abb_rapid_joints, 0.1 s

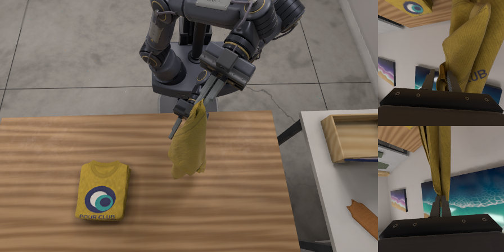R joints -62 35 -21 44 -73 90 62, 527 -81 1450, 75 -59 -31, 62 78 0, 3. L joints -39 28 6 112 32 -33 -42, 508 -129 1166, 83 -53 -18, 54 84 0, 30. Torso joints 509. Base. Camera 750 -150 1892, -36 8 -93, 7 100 6
T_ROB_R: MoveAbsJ [-62.0,34.8,-21.1,44.2,-72.7,89.6,61.9], vmax, fine, tool0;
T_ROB_R: g_MoveTo 2.8;
T_ROB_L: MoveAbsJ [-39.1,27.6,5.9,111.5,31.7,-32.9,-42.0], vmax, fine, tool0;
T_ROB_L: g_MoveTo 30.5;
Set_torso [508.8];
Set_base [0.0,0.0,0.0];

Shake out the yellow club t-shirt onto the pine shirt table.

T_ROB_R: g_MoveTo 4.5;
T_ROB_L: MoveAbsJ [-39.4,27.5,5.8,111.4,32.0,-32.7,-42.2], vmax, fine, tool0;
Set_base [0.1,0.0,0.0];
